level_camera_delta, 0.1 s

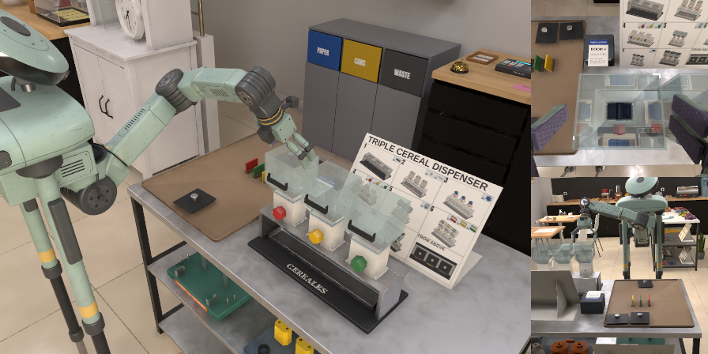R 68 568 997, 37 87 34, 68 0 -73, 120. Base. Camera 892, 0 54 84, 100 0 0

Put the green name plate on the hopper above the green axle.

R492469506500503500500 B500500500
